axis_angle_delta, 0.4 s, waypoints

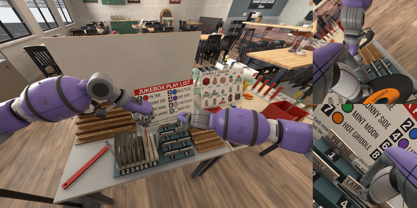R 516 -100 129, 8 -12 -99, 88 47 2, 0, tips 15 40 124, 20 54 125, 5 52 125, -13 50 121. L 403 84 282, 1 -5 -100, -25 97 -5, 0, tips 15 -40 124, 20 -52 126, 4 -52 124, -13 -50 121. Base. Head 6 42. Camera 143 9 639, 73 8 -67, 11 -99 0

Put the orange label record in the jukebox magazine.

right position: 0.0 0.0 0.0; thumb: 0.0 1.2 -0.4; index: 0.0 -0.8 -0.3; middle: 0.0 -0.3 -0.1; ring: 0.1 -0.1 -0.1
left position: 0.0 0.0 -3.3; rotation: -0.13 -0.89 0.45 0.2; thumb: 0.1 -1.4 -0.5; index: 0.0 0.9 -0.4; middle: 0.0 0.1 0.0; ring: 0.0 0.1 -0.1
base: 0.0 0.0 0.0
head: -0.1 -0.1
